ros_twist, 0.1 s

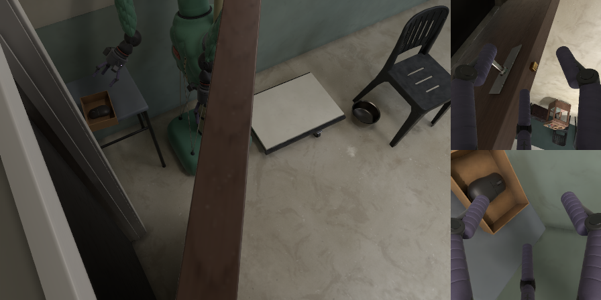R 545 -74 955, 76 5 -65, 64 5 76, 83. L 265 432 1086, 20 37 -90, -66 -63 -41, 71. Camera 634 1074 2230, -28 -38 -88, -86 50 6

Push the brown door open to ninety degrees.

right_twist: {linear: {x: 0.000, y: 0.000, z: 0.000}, angular: {x: 0.00, y: 0.00, z: 0.00}}
right_gripper: {position: 0.083}
left_twist: {linear: {x: 0.106, y: 0.112, z: 0.071}, angular: {x: 0.64, y: 0.30, z: -0.11}}
left_gripper: {position: 0.071}
